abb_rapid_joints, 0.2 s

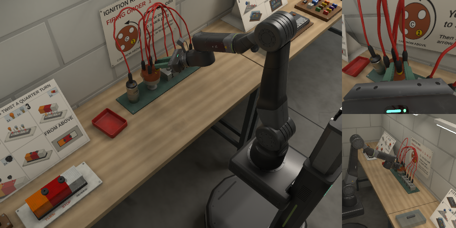R joints -1 21 94 90 27 -102, 625 105 160, 80 46 -39, 49 -87 0, 25. Torso joints 385. Base. Camera -220 813 1118, 47 -43 -77, -70 -72 -3
MoveAbsJ [-0.5,21.2,94.1,89.6,26.6,-101.6], vmax, fine, tool0;
g_MoveTo 25.2;
Set_torso [385.4];
Set_base [0.0,0.0,0.0];

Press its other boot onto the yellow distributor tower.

MoveAbsJ [-0.5,21.3,94.2,89.8,26.7,-101.8], vmax, fine, tool0;
g_MoveTo 30.2;
